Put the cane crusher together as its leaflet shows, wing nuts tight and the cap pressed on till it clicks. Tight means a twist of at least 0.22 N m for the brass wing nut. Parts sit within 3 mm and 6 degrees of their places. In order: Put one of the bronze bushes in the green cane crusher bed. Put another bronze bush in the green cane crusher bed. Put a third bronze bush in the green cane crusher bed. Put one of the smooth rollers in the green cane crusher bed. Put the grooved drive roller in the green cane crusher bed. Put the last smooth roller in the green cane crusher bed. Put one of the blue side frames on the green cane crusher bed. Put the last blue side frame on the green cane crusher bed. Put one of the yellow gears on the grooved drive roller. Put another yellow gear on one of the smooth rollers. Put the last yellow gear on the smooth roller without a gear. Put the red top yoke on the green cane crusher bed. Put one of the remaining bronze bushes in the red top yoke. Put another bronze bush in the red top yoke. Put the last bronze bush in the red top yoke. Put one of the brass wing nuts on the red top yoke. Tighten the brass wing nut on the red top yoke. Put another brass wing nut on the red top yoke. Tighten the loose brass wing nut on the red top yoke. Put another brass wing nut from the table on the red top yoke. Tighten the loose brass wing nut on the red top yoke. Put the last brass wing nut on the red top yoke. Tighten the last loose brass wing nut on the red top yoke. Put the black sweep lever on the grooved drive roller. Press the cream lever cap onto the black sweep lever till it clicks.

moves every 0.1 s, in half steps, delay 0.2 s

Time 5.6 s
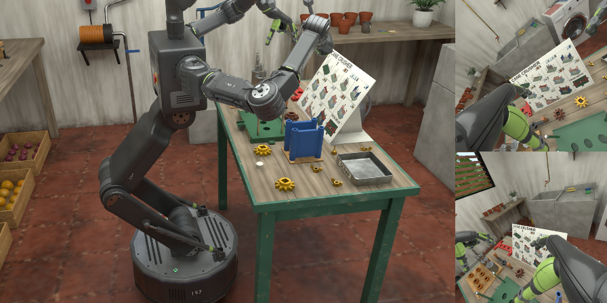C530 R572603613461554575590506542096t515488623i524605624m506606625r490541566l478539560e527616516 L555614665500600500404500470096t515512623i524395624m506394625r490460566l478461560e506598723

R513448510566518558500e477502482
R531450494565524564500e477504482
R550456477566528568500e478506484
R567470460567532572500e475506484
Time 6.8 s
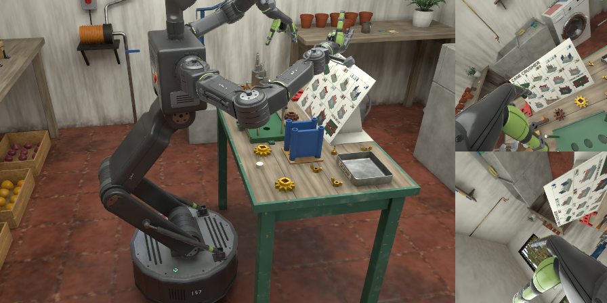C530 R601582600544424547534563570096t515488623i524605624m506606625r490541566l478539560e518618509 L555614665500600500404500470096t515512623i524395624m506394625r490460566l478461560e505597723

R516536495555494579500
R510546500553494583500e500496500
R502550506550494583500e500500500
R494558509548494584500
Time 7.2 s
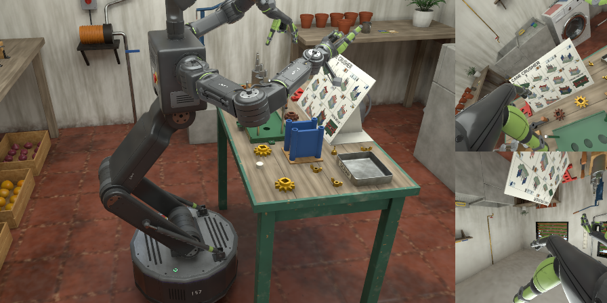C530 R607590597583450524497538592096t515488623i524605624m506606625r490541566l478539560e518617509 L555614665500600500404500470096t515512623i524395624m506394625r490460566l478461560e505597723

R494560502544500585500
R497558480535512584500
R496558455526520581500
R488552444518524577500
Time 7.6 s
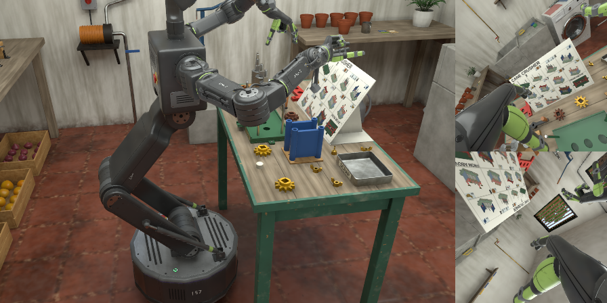C530 R608605595599504515485500599096t515488623i524605624m506606625r490541566l478539560e517616508 L555614665500600500404500470096t515512623i524395624m506394625r490460566l478461560e505597723

R475546444510522570500
R464538449506518565500
R454534455507516562500
R446526461505514556500
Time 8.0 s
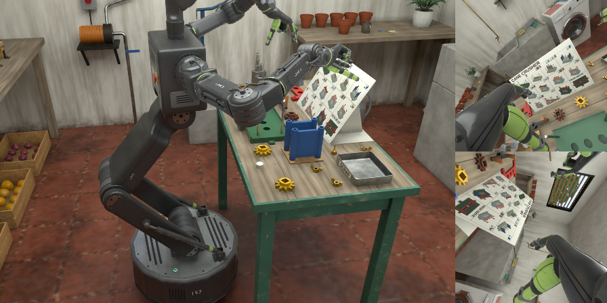C530 R604619583584554502505488599096t515488623i524605624m506606625r490541566l478539560e514616506 L555614665500600500404500470096t515512623i524395624m506394625r490460566l478461560e505597723

R439520466504510555500
R436514468503506550500
R434508472503504548500
R434504475502504543500
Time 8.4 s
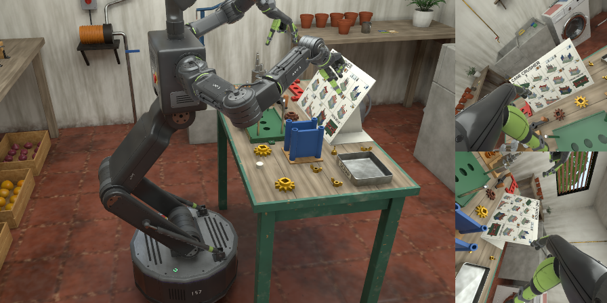C530 R590625574556583500517489598096t515488623i524605624m506606625r490541566l478539560e511616505 L555614665500600500404500470096t515512623i524395624m506394625r490460566l478461560e505598723

R436500478500502540500
R438496481500498537500
R441494482500498533500
R445492484499498528500
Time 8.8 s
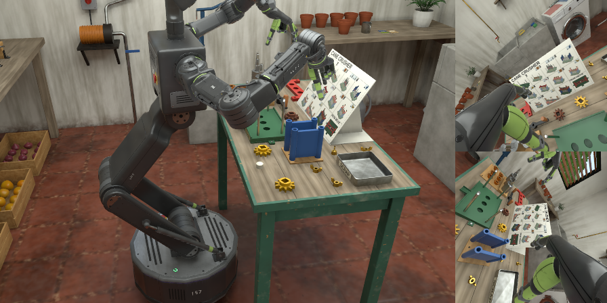C530 R576627569528596500521493598096t515488623i524605624m506606625r490541566l478539560e508616504 L555614665500600500404500470096t515512623i524395624m506394625r490460566l478461560e505598723

R452490486499496526500
R458490487498496521500
R463492488500498517500
R470492490501498514500
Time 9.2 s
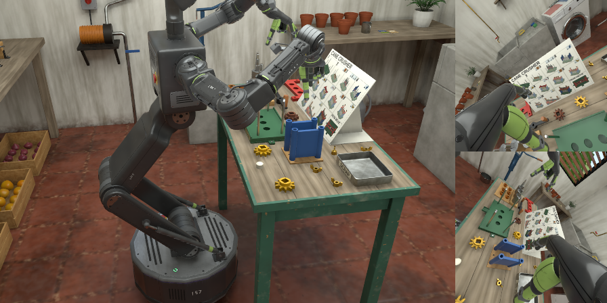C530 R565626565509600500519498598096t515488623i524605624m506606625r490541566l478539560e507616503 L555614665500600500404500470096t515512623i524395624m506394625r490460566l478461560e505598723

R477492492498498511500
R483494498498498507500
R490496500
hold
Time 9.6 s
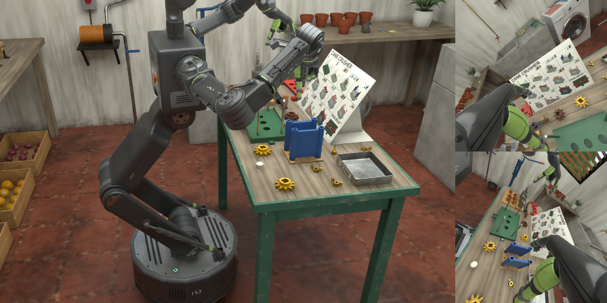C530 R559625563501600500518500598096t515488623i524605624m506606625r490541566l478539560e506616503 L555614665500600500404500470096t515512623i524395624m506394625r490460566l478461560e505598723

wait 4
R494496502
hold
hold
R497496502
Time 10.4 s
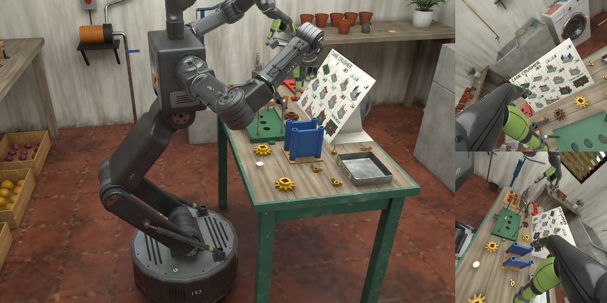C530 R559625563500600500518500598096t515488623i524605624m506606625r490541566l478539560e506616502 L555614665500600500404500470096t515512623i524395624m506394625r490460566l478461560e505598723

hold
L497494502t500494501i500509501m500507500
L495480506500498500500t500488501i500515501m500512500e493480500
L489476516500496500500t500488501i500514501m500512500e479462508
L477506540500486500500t500487500i500511500m500512500e460464533
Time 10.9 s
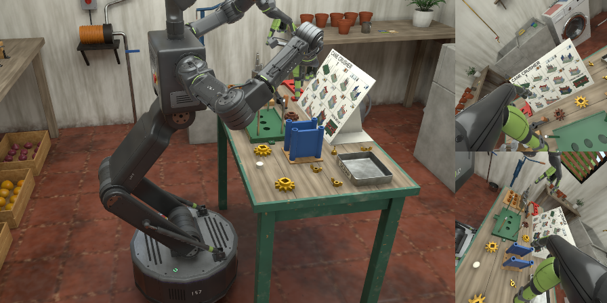C530 R559624563500600500518500598096t515488623i524605624m506606625r490541566l478539560e506616503 L555612666500600500405500470090t515507624i524403626m506400625r490460566l478461560e505596723

L464540562500478500500t500488500i500511500m500512500e442474553
L458556574500474500500t500487500i500511500m500512500e434478559
L457560575500472500500t500497500i500499500m500501500e435484554
R498498501 L458560574500472500500t500488499i500504499m500504499r500499498l500500499e446504548
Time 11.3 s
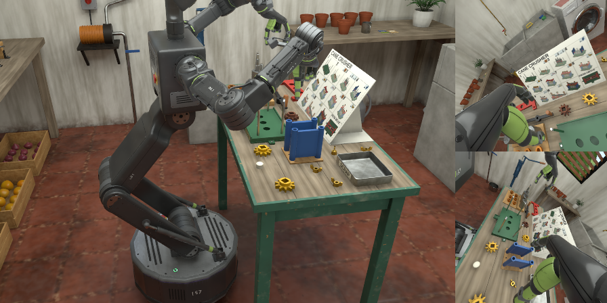C530 R558624563500600500518500598096t515488623i524605624m506606625r490541566l478539560e506616503 L549619677500600500410501457059t515491624i524418626m506415625r490460566l478461560e493589733

L458560571500474500500t500497500i500503500m500505500r500499500l501500500e456524545
L460560570498474501500t500496500i500505500m500505500e459534546
L460560573500474500500t500499500i500501500m500501500r500500501e457536542
L458562574501474502500t501486498i499507499m500505499r500500498l500500499e454538539
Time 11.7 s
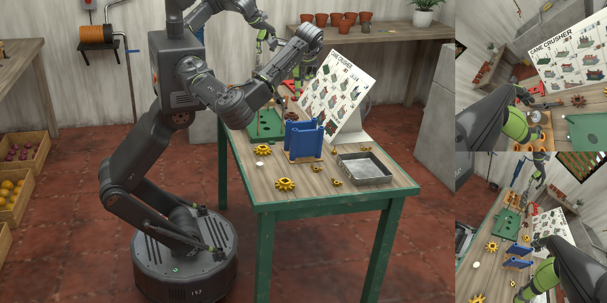C530 R559624563500600500518500598096t515488623i524605624m506606625r490541566l478539560e506616503 L540632692501600500421500439049t515485624i524421626m506420625r490459566l479461559e482593743

L458562571501474502500t500501500i500500499m500501500r500501500l499500500e455542536
L462568566500472500500t500503500i500499500l500500501e457542532
L466572558500474500500r500500501l500500501e462540526
L472576546500482500500e469538518
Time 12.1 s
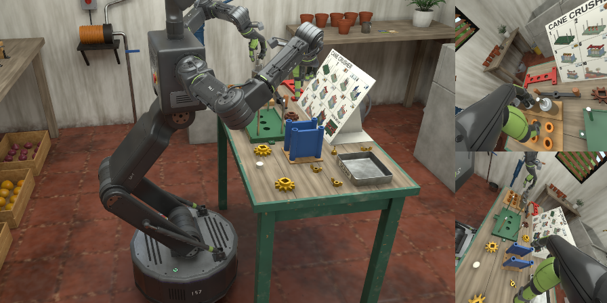C530 R559624563500600500518500598096t515488623i524605624m506606625r490541566l478539560e506616503 L532647708501600500435500424044t515482624i524423625m506422625r490460566l478461559e472602752

L480576533500490500500
L486578521
L491582512
L496582505
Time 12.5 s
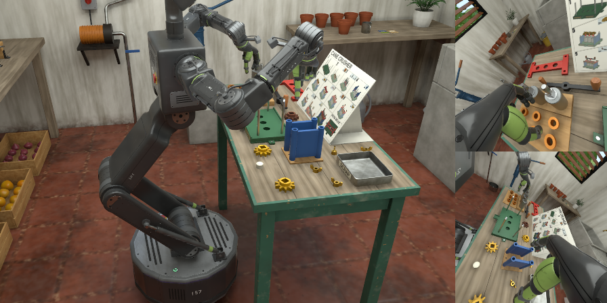C530 R559624563500600500518500598096t515488623i524605624m506606625r490541566l478539560e506616503 L527664715500600500442500419048t515484624i524422625m506421625r490460566l478461560e466611755

L497578502
L497562500e510522497
L497544500
L498520501
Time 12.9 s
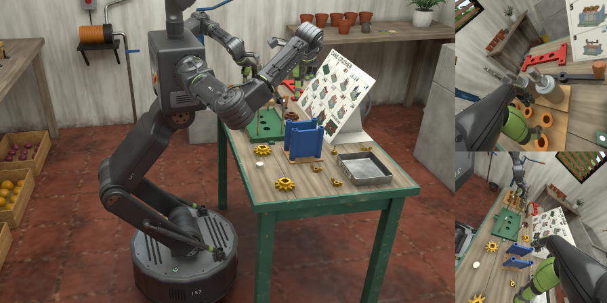C530 R559624563500600500518500598096t515488623i524605624m506606625r490541566l478539560e506616503 L527681716500600500442500419048t515485624i524422625m506421625r490460566l478461560e467618755

hold
L497498500
hold
L498502501
L499514498
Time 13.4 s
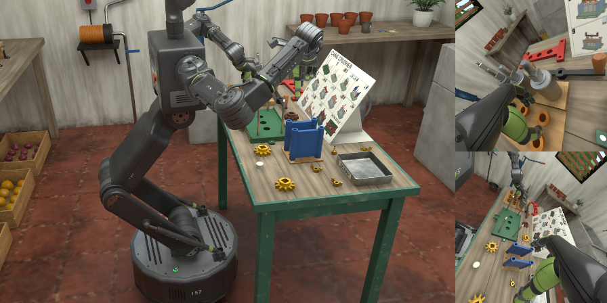C530 R559624563500600500518500598096t515488623i524605624m506606625r490541566l478539560e506616502 L527684716500600500442500419048t515485624i524422625m506421625r490460566l478461560e468619755

L499526498
L499534498
L497534500
L497532500
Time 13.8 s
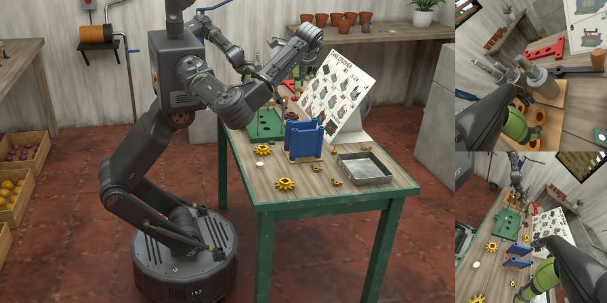C530 R559624563500600500518500598096t515488623i524605624m506606625r490541566l478539560e506616502 L527689715500600500442500419048t515484624i524422625m506421625r490460566l478461560e469622755

L498526501
L498514501
hold
hold
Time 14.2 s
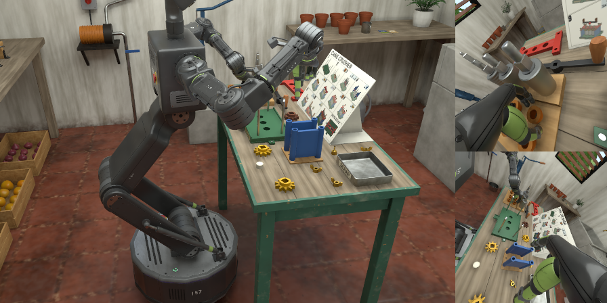C530 R559624563500600500518500598096t515488623i524605624m506606625r490541566l478539560e506616502 L527695715500600500442500419048t515484624i524422625m506421625r490460566l478461560e470625754

Lt500495500i500505500m500505500
hold
hold
Lt500496500i500504500m501505500
Li500504500m501505500
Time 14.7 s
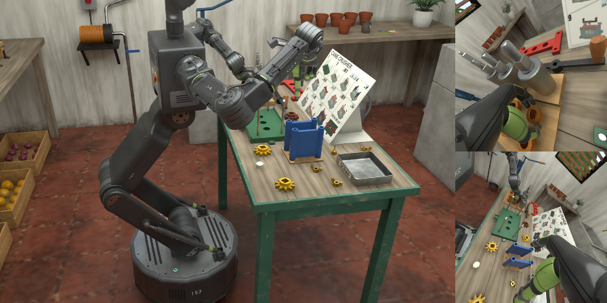C530 R559624563500600500518500598096t515488623i524605624m506606625r490541566l478539560e506616502 L527695715500600500442500419039t515480624i524426625m506426625r490460566l478461560e470625754

Lt500497500i500504500
Lt500497500i500504500m500505500
Lt500501500i500504500m499500500
Lt500499500i500501500m500501500
Lt500492499i500502500m500503499r500500499l501500499
L497496500t501485497i499504499m500506498r500500497l501500497
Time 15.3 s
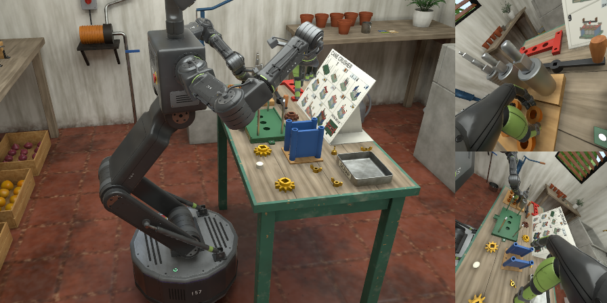C530 R559624563500600500518500598096t515488623i524605624m506606625r490541566l478539560e506616502 L527695715500600500442500419033t515479624i524431625m506430626r490460566l478461560e470625754

L498484501t501487498
L498472501t501488498i499507499m499508498r500500497l501500497e498482501
L498458501r500500497l501500497
L498450501t501488497i499507498
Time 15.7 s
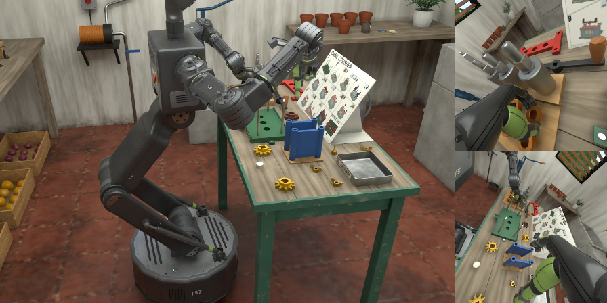C530 R559624563500600500518500598096t515488623i524605624m506606625r490541566l478539560e506616502 L527693715500600500442500419030t515476624i524431626m506431625r490460563l479461557e470623755

L498454501t501485497i499507498r500500497l500500498
L498470501t501483496i499508498m500508497r500500497l500500498
L498484501t501482496l500500498
Lm500509497r500499497l500499498
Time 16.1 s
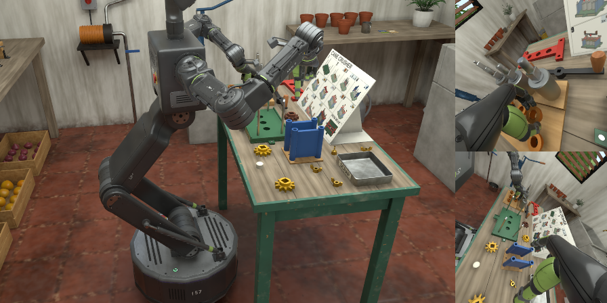C530 R559624563500600500518500598096t515488623i524605624m506606625r490541566l478539560e506616503 L527684715501600500442500419030t515477624i523432625m506432626r490460560l479461555e468619755

Li499508498
Ll500499499
hold
Lr499499499l500499499
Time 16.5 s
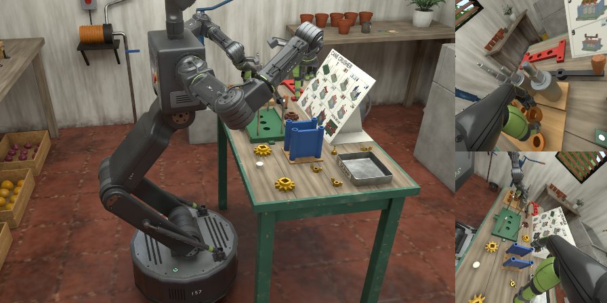C530 R559624563500600500518500598096t515488623i524605624m506606625r490541566l478539560e506616503 L527683716500600500442500419030t515477624i524432626m506432625r490459557l478459552e468619755

hold
L497496500
Lr500498499l500499499
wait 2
L498476501
L499450498
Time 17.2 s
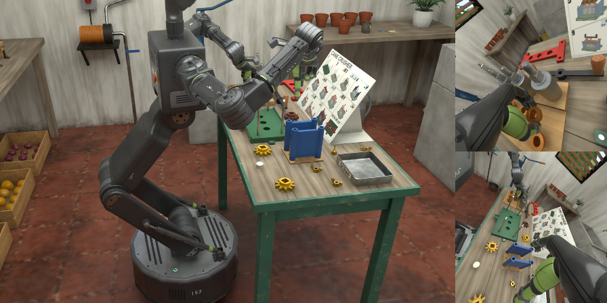C530 R559624563500600500518500598096t515488623i524605624m506606625r490541566l478539560e506616503 L527683715500600500442500419030t515477624i524432626m506432625r490457556l478458550e468619755

L501428484500506500500e502464499
L505414466500514500500e514458492
L510424437501518502500e546458478
R497498500501500502500 L514444412501518502500e576460461
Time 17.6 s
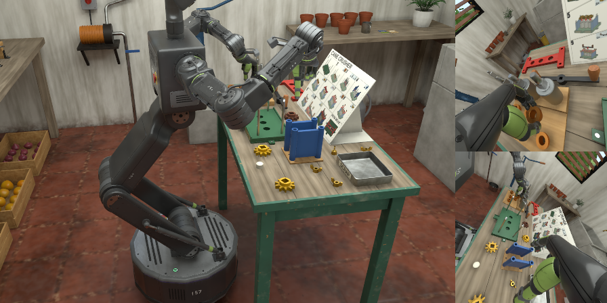C530 R559624563500600500518500598096t515488623i524605624m506606625r490541566l478539560e506615502 L528669712501600500438500422030t515477624i524432625m506432625r490457556l478458550e469612755

R500498500 L515454401500518500500e582464453
L517458400500518500500e581460444
L516468398500518500500e578448431
L516478398500518500500e573452425
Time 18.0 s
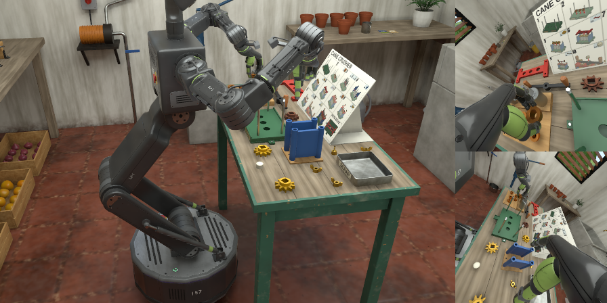C530 R559624563500600500518500598096t515488623i524605624m506606625r490541566l478539560e506616503 L532658691500600501428501431030t515477624i524432625m506432625r490457556l478458550e486604744

L516490395498520501500e571472422
L516500395497520500500e567490420
L516512395499520498500e565502416
L516524398499520498500e559510413
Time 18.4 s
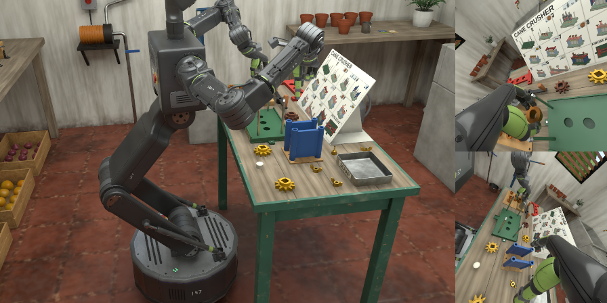C530 R559624563500600500518500598096t515488623i524605624m506606625r490541566l478539560e506616503 L536656668500600501418500442030t515477624i524432625m506432625r490457556l478458550e502597727

L514532399497518500500
L515540404497518500500
L511558419500520500500
L509576436499520498500
